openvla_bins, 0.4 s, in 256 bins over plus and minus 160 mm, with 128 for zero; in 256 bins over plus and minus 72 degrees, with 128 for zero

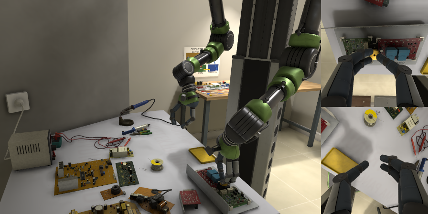R 82 73 1084, -36 93 7, -87 -37 32, 25, tips 0 -22 145, 12 21 146, -12 21 147. L 215 239 830, -3 95 30, -28 -30 91, 7, tips 0 13 144, 12 -11 146, -12 -13 146. Base. Camera 543, 2 -95 -31

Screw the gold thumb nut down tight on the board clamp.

128 128 128 128 128 128 51 128 128 128 128 128 128 128 128 128 129 128 128 127 183 146 0 128 126 127 128 130 127 128 130 127 128 128 128
